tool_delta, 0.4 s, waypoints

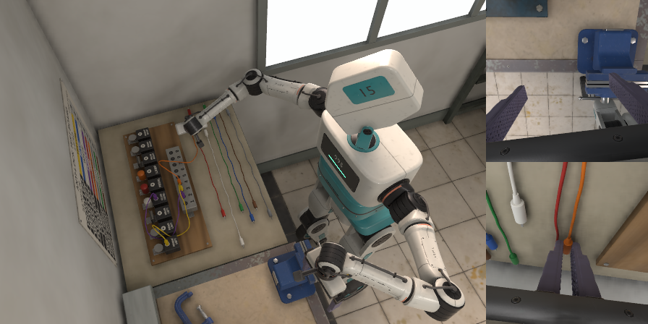R -283 1557 1183, -20 78 60, -95 0 -32, 13. L 198 1296 369, 0 100 0, -45 0 89, 128. Base. Camera 1576, -2 85 53, 100 2 0

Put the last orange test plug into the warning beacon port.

R488501477499501502488 L500501500 B500500500
